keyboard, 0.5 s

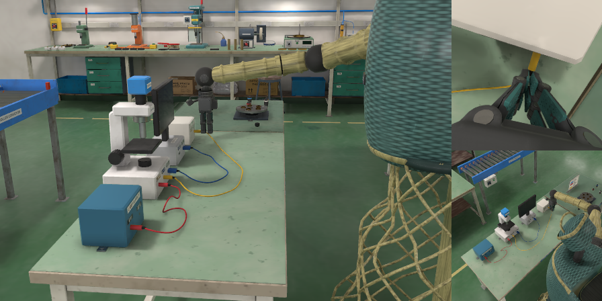R -89 548 2015, 1 100 0, 11 0 99, 5. Base. Camera 598, 0 31 95, 100 1 0

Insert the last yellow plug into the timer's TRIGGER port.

> a14 w1 j1 x5 B 0 0 -0.1
